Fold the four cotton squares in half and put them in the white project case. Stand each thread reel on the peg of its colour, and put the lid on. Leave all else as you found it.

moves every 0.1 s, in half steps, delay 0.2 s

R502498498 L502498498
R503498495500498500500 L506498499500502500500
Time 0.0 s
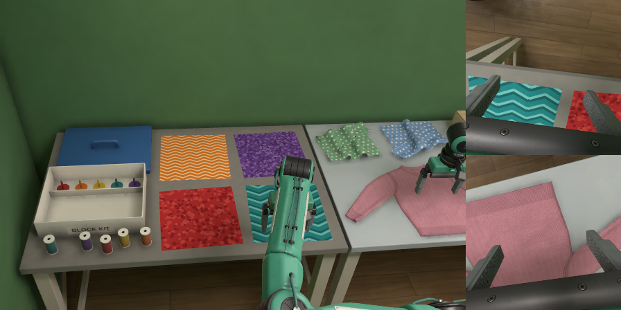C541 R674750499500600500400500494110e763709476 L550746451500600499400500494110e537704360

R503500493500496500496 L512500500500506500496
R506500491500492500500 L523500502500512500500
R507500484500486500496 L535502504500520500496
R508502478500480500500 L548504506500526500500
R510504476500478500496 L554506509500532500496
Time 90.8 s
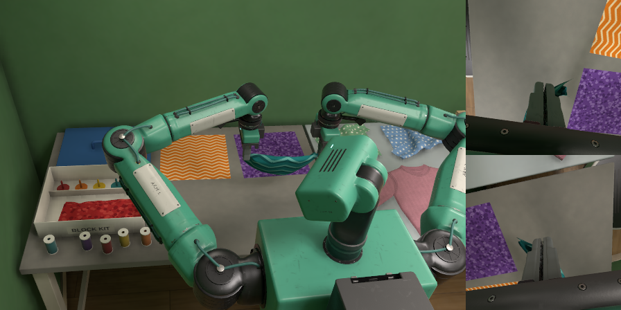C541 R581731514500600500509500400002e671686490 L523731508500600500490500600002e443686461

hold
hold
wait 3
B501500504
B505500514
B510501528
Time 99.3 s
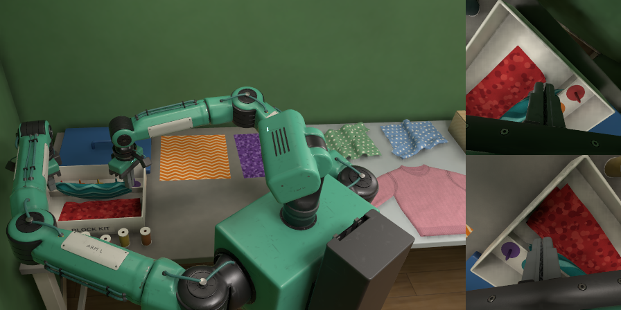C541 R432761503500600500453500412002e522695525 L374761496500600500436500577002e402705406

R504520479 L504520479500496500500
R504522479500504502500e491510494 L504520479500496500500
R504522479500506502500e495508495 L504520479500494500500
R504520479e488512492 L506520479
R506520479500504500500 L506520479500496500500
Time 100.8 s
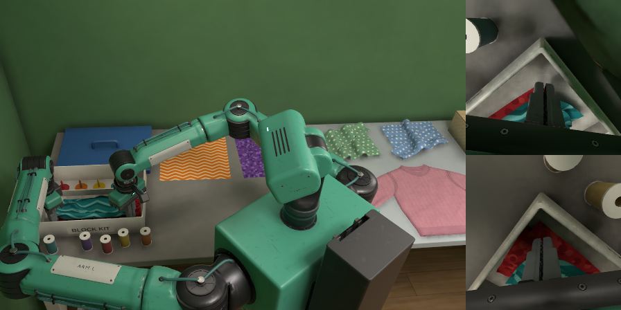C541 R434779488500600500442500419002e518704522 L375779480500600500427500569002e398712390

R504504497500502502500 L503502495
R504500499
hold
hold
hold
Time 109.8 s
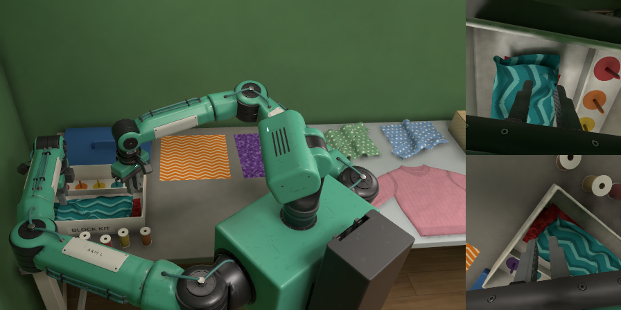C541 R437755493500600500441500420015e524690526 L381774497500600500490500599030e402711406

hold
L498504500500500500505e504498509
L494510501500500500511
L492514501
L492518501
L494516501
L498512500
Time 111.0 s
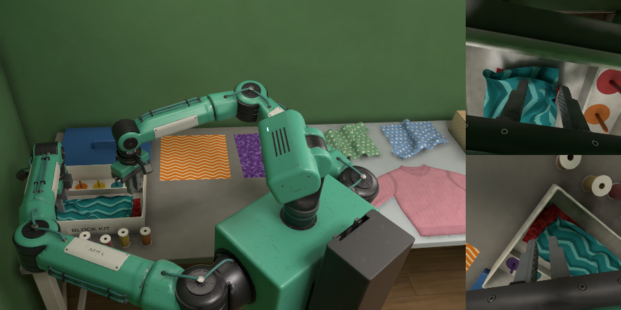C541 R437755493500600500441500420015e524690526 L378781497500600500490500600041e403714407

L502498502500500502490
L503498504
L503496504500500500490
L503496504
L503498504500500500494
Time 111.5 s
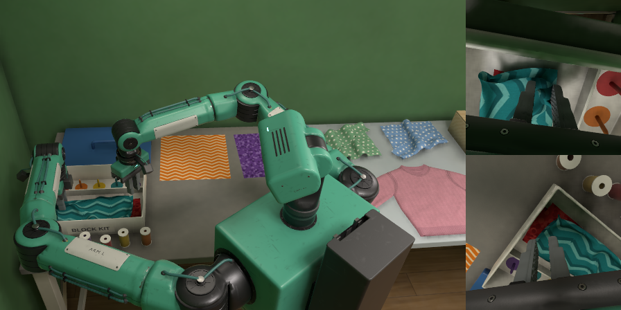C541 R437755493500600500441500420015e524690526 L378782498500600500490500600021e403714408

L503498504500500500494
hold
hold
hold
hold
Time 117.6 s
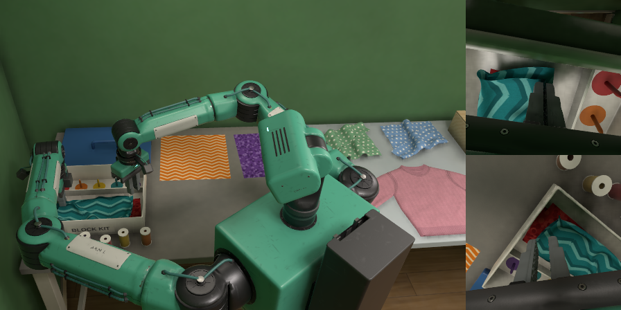C541 R437755493500600500441500420015e524690526 L377781500500600500490500600002e403714410

L493492507
L493498507
L493502507
L494504509
L495502507
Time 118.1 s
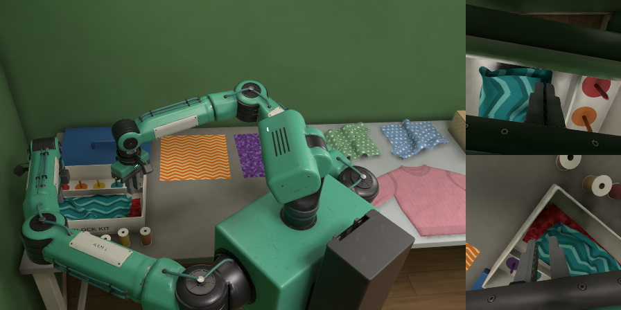C541 R437755493500600500441500420015e524690526 L375780502500600500490500600002e405714413

L499500504500500502507
hold
L502498500
hold
L502498500500500500507
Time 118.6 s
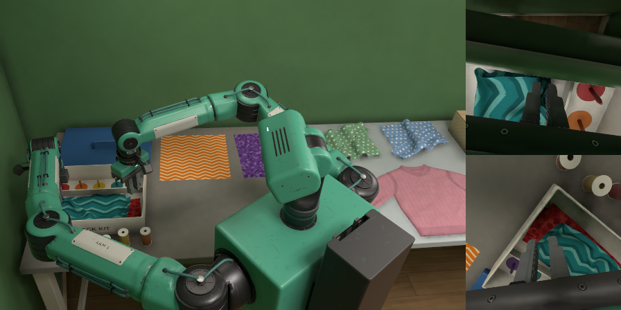C541 R437755493500600500441500420015e524690526 L374781503500600500490500600008e406715416

L504496499
L504494499
L502486502
L504476501
L506468501
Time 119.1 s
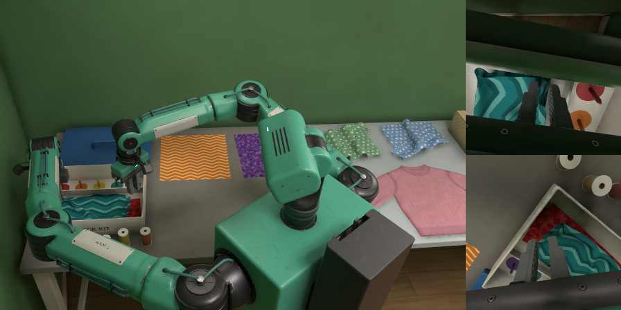C541 R437755493500600500441500420015e524690526 L373780504500600500490500600015e406715416

L508464499
L517454493e495476493
L524442488e494468487
L526436485
L526440485
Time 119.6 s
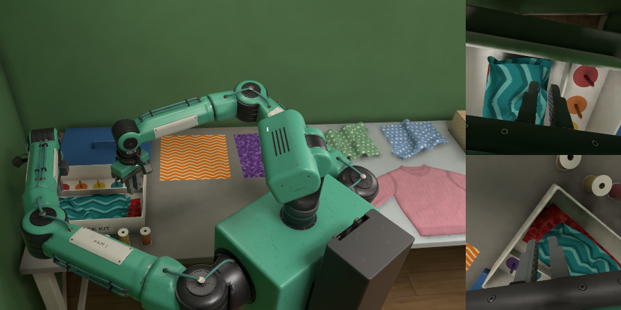C541 R437755493500600500441500420015e524690526 L376771503500600500490500600015e405710414

L519458491
L511476494
L508490497
L504494499
hold
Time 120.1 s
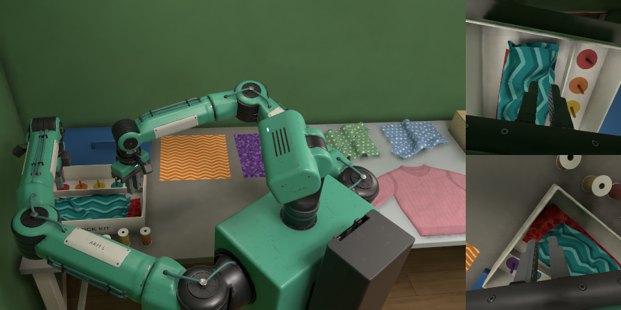C541 R437755493500600500441500420015e524690526 L380759500500600500490500599015e403704409

hold
R511498504 L511498502500498500503
R522498512500500500505 L522498508500496500505
R539498524500502500500 L535498516500492500500
R554500531500502500504 L549496522500486500504
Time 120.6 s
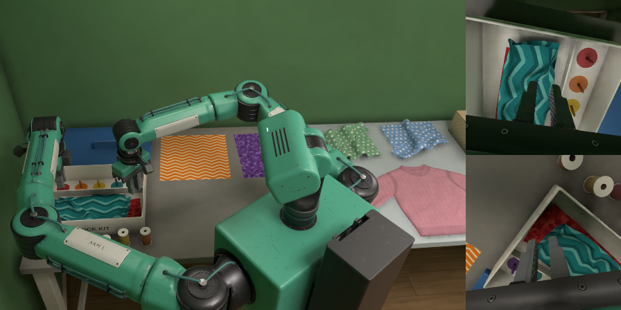C541 R438755494500600500441500419015e525690527 L381759501500600500489500599020e403704409

R566502539500502500500e556494541 L560496528500484500500e510496525
R573502544500502500504e565492543 L566496531500482500505e513494530
R577502545500502500500e569498543 L571496532500480500500e514498532
R577502545500502500504e570502540 L569496532500480500504e516500534
R575502546500502500500e572504538 L569496532500480500500e520502535
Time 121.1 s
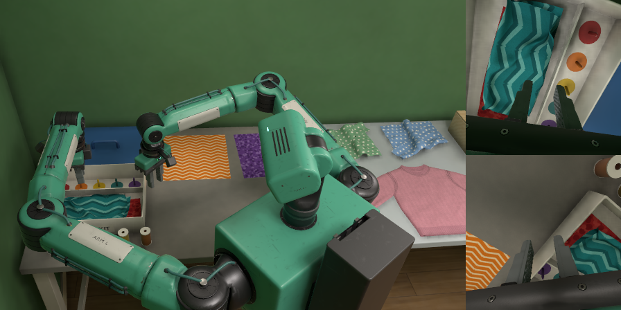C541 R455755504500600500439500421028e539688537 L396759508500600500475500597029e405703414

R575502546500504498505e573504534 L569496532500480500504e521502537
R577502545e574504529 L571498532500480500500e521500539
R575502546500502500504e578504527 L568496530502480500504e521500539
R575502546500502500500e579506522 L568496530502482500500e521500539
R575502544500502500504e576508519 L568496530500482498504
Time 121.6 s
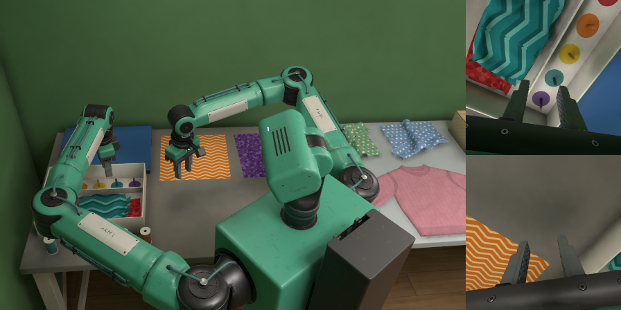C541 R476757517500600500437500422041e560688547 L415759517499600500456500590041e410702423

R575502546500502500500e580510516 L568496530500480498500
R575504546500504498504e577512513 L566498531500480500504
R571506542e570510508 L564500531500482500500
R566508537e568510504 L562504528500482500500
R557516533 L553514523500484500500
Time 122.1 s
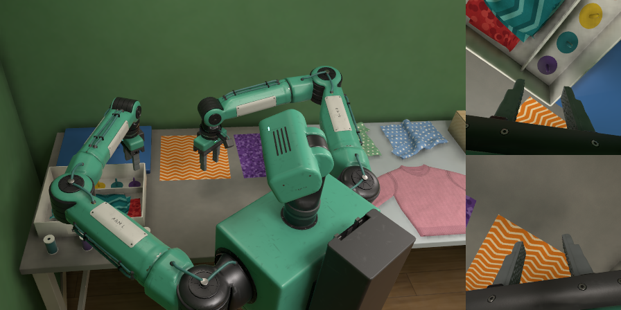C541 R496758530500600500435500424049e584690552 L433758526500600500440500580049e417701433

R548524528502502500500 L546522520502486500500
R537530524 L540530517502486500500
R529534517500500500503 L535536516500486500503
R525532514 L529534513500488500500
R522526512 L524526510500492500500
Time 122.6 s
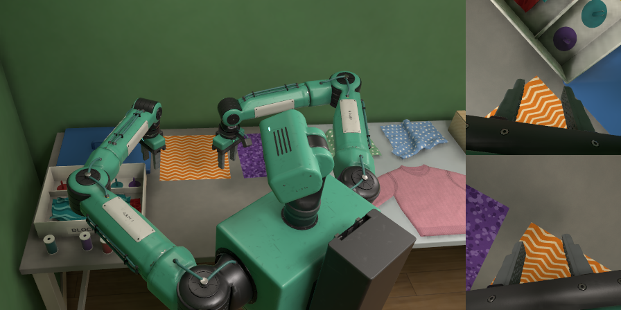C541 R510765538500600500435500424050e600694553 L447764533500600500429500570049e423704441

R516518507 L517518505500494500500
R509510505 L511510502502496500500
R504502501 L504504501
hold
R499498496 L502498498500500500500
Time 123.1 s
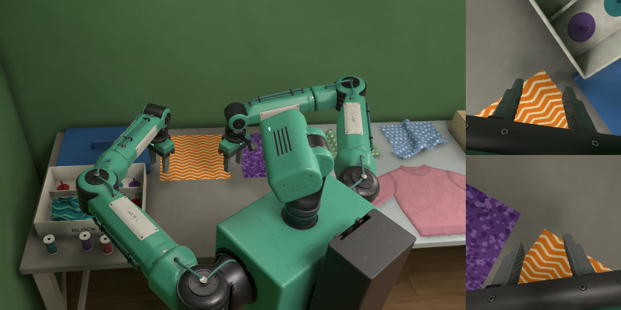C541 R515771542500600500435500424052e605698553 L452770536500600500424500565052e427708445

hold
L499496496
hold
hold
R497498496
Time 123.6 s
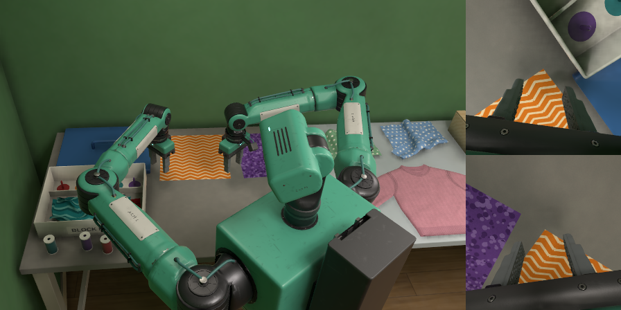C541 R515771541500600500435500424052e605698553 L452770536500600500424500565052e427708445

hold
hold
hold
R499506496 L499508496
R498518498500500500497e490502502 L499520496500500500497
R496530499 L499532496
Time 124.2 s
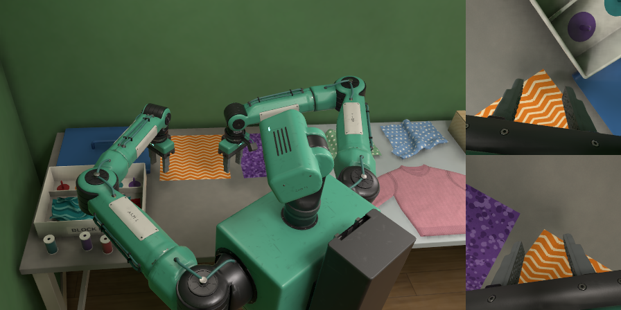C541 R514771541500600500435500424052e605698553 L452770536500600500424500565052e427708445

R496538499 L499540494500498500500e502518502
R496538499500498500500 L499540494
R498532500 L499532496
R498522498 L499522496
R499514496 L499516496
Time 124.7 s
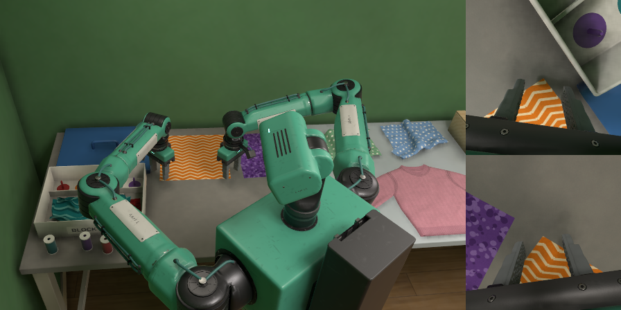C541 R513779542500600500435500424049e603701554 L452780535500600500424500565049e427712445

R500510498e492498501 L500512498
R502510498e492500501 L500510498
R500506498 L500506498
R500504498 L501506496
hold
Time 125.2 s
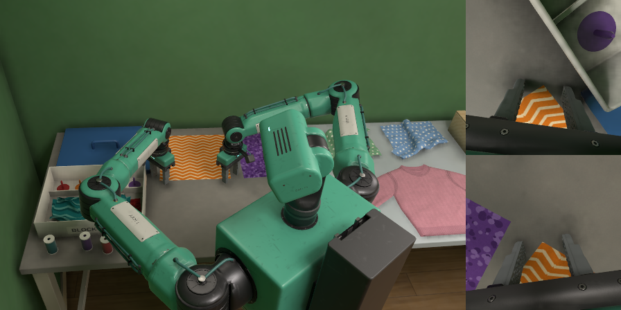C541 R513784542500600500435500424049e601703554 L452785535500600500424500565049e428715446

R500502498
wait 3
L500498498
L498498498
L497498496
hold
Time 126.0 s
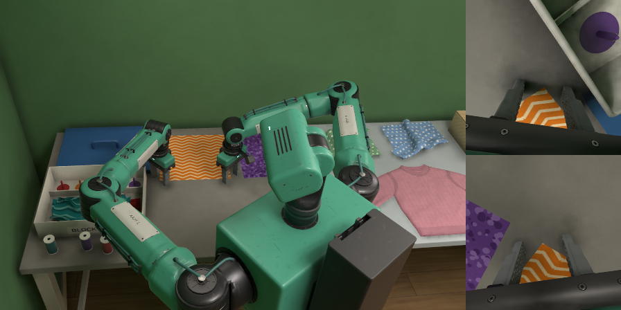C541 R513785542500600500435500424049e601703554 L452786535500600500424500565049e428715446

hold
hold
R500500498500500500491 L500500498500500500491
R500500498500500500483 L500500498500500500483
L500500498
R498500498500500500492 L502500498500500500492
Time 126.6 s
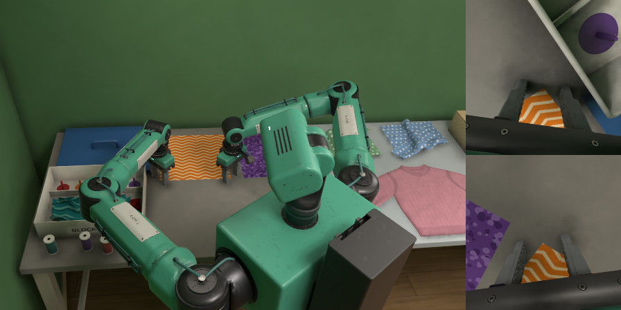C541 R513785542500600500435500424035e601703554 L452786535500600500424500565033e428715445

R495500497
R495500497500500502492 L504500499502500500492
R493500497 L506500499
R493500497500500500493 L506500499500500500493
R493500497 L506500499
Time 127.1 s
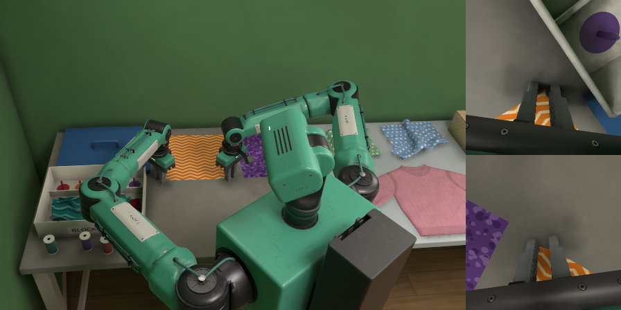C541 R513785542500600500435500424016e601703554 L452786535500600500424500565016e428715445

R493500497500500502495 L506500499500500500495
R493500497
L504500499
hold
L502500498
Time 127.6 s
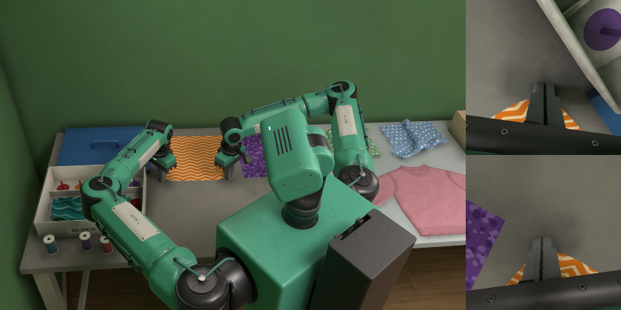C541 R512785541500600500435500424001e600703554 L453786535500600500424500565002e428715446

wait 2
R497496496500498500500 L501496496
R499492492500496500500 L503492491500502500500
R503484485500492500500 L501484486500506500500
R506478479500488500500 L502476477502510500500
R507474470502486502500 L503472469502514500500
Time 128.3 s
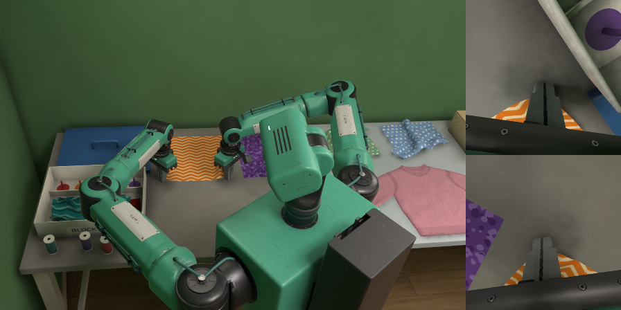C541 R511784541500600500437500422001e599703554 L454785534500600499425500566002e428715446

R507474460502482500500 L504474463500518500500
R510474455500478500500 L506474456498520500500
R510476454500476500500 L508476452500522500500
R512476453500476500500e498484498 L508476452500524500500
R510476452500476500500 L508474452500524500500
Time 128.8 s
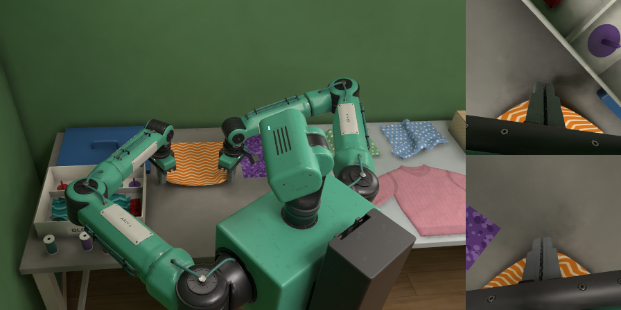C541 R514777531499600500451500413001e601700554 L455778525500600500436500577002e422711439

R510474452500478498500 L507474450500524500500e479482471
R510474452500478498500 L507474450498524498500
R508472452500476500500 L506474452498524498500
R508472454500474500500 L506474454500524500500
R508472454500476500500 L508472454500524500500
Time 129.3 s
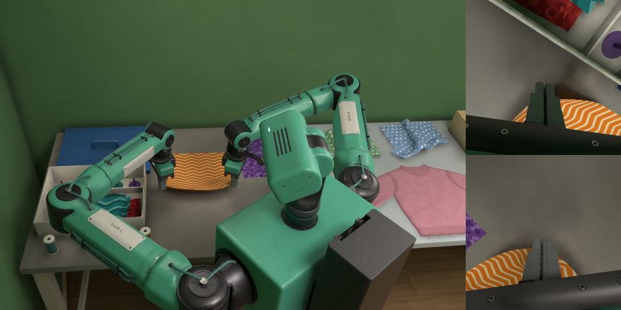C541 R516771518500600500472500404001e600697553 L457771512500600500456500590001e414707430

R508472454500476500500 L508472452500524500500
R508472454500476500500 L506472452500522500500
R508472454500478498500e479478498 L506470454498522500500
R506470456500482498500 L506468456498520500500
R505466459500484500500 L505466460500516500500
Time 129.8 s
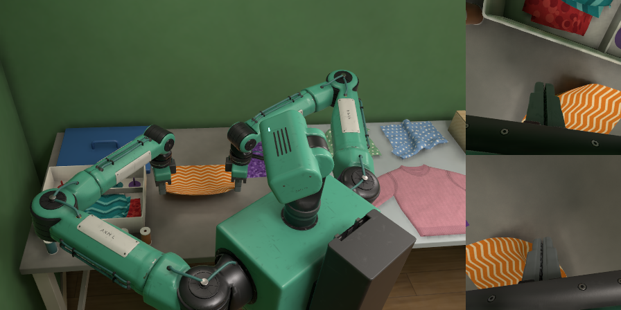C541 R518763506499600500495500400001e597693553 L459764500500600501477499597001e409703421

R504464467500486500500 L505464469500512500500
R504458475500488500500 L504458475500512500500e495476485
R502462498500494500500 L501464496
R497470517 L499468518500502500500
R496484535 L498482535
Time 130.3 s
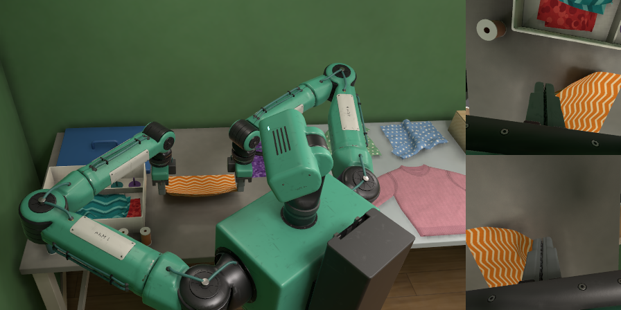C541 R519754499500600500508500400001e593686552 L460755492500600500491500600001e406698415

R494494548 L494494548
R496500543 L496500543
R498500533 L496500533
R499498518 L499498518
R499498506 L499498506
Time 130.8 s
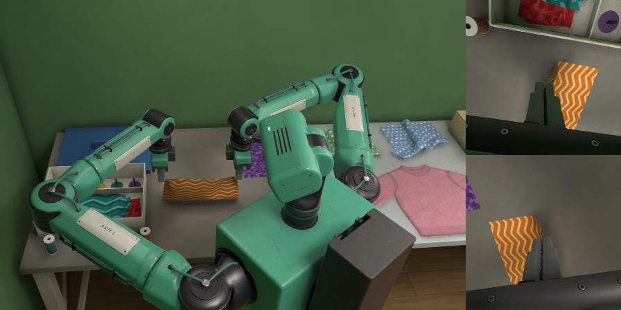C541 R518751509500600500508500400001e599687552 L459751502500600500491500600001e410697422

hold
R500498498
hold
L502498498
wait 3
R499502506 L499502506
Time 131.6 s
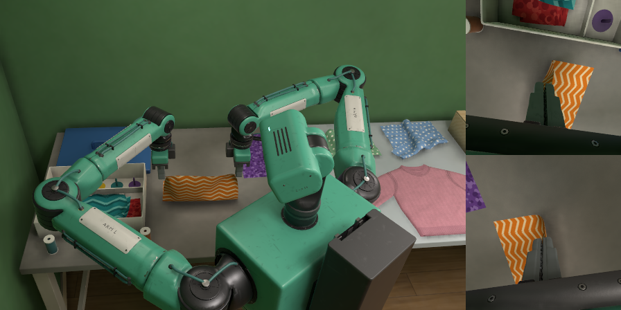C541 R518751511500600500508500400001e601688552 L458751504500600500491500600001e411697424

R499506516 L499506518500502500500
R501512528e512506500 L499512529
R500516535 L498516537
R498516537 L497516541502502500500e520508531
R498516537500502500500 L495516540
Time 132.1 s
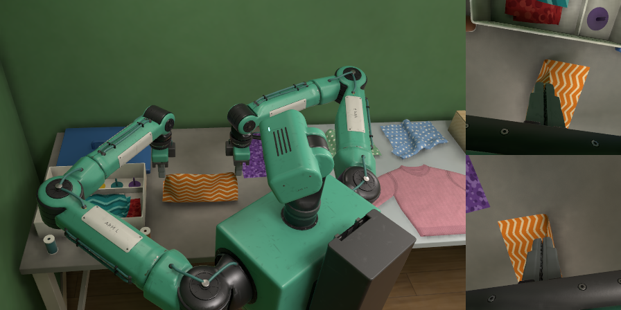C541 R518753515500600500508500400001e602689552 L458753508500600500492500600001e413698427

R498520535 L496518537
R498522535 L498522535
R498524535 L496526535
R496526533 L496526533
R495526531 L497524531
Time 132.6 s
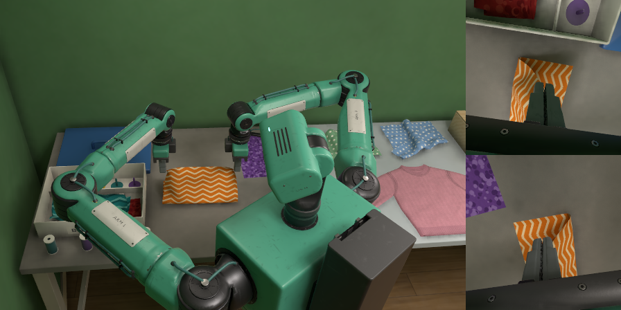C541 R517758525500600500507500400001e606693552 L457759520500600500492500600001e418701435

R497526527 L499526527
R498526523 L498528523
R497528519 L495528519
R497528517e496508503 L497528517
R499526514 L499528516
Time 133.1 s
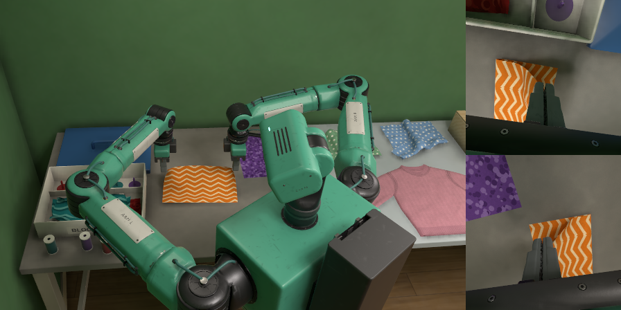C541 R517766534500600500507500400001e606697553 L457767529500600500492500600001e423706441

R498524513 L498524513
R499524508 L499524506
R499522506 L499522504e510510512
R499520504 L499520504
R499520504 L499518504
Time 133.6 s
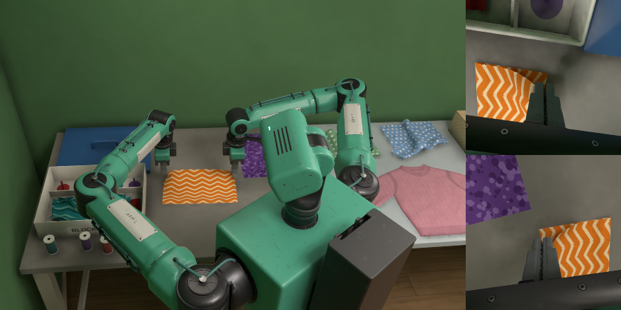C541 R516774539500600500508500400001e606700553 L456775533500600500492500600001e426711444

R498520502 L498520502
R500518500 L498518500
R500514498 L500516500
R502510498e494500501 L502512498
R502508498 L502506498
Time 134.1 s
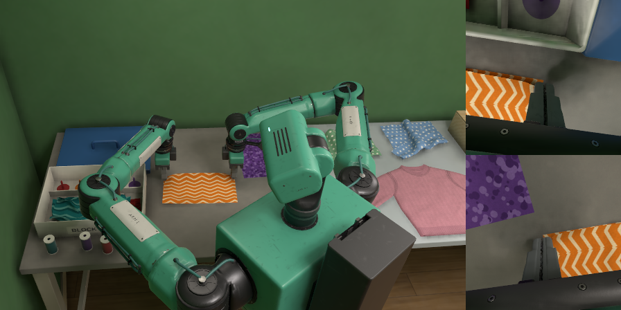C541 R516780540500600500507500400001e605703553 L456781535500600500492500600001e428713446

hold
L499500496
hold
hold
hold
